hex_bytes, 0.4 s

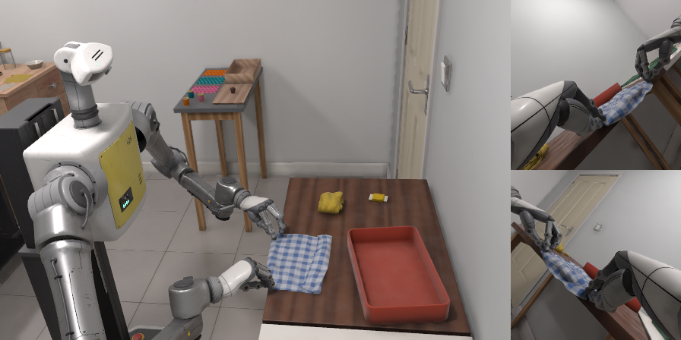R -42 888 1016, 63 71 32, 62 -71 33, 0, tips 18 44 132, 27 49 134, 5 51 135, -11 52 131. L -8 890 1232, 50 70 -50, -50 71 49, 0, tips 18 -49 134, 28 -56 136, 6 -72 133, -11 -59 131. Base. Camera 1681, -4 47 88, 100 8 0

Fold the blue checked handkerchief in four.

800800800800800800FFF800800800800800800800800800800800800800800800800800800FFF8008008007F28127EF800800800800800800800800800
